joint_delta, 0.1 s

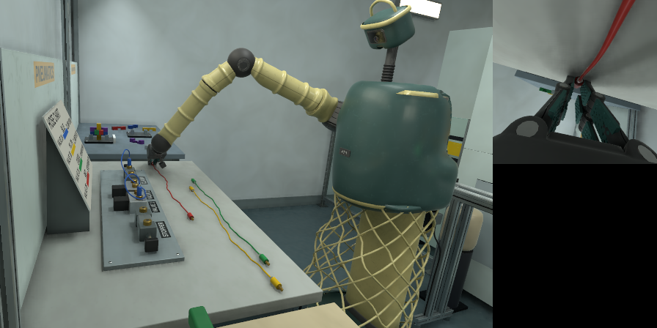R joints 116 7 -16 81 -73 -48 -45, 833 -633 31, 1 -85 -53, 100 1 0, 14. Torso joints 629. Camera 1126 1015 448, -43 -87 -24, -90 42 10

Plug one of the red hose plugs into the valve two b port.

R510506506505493493497487
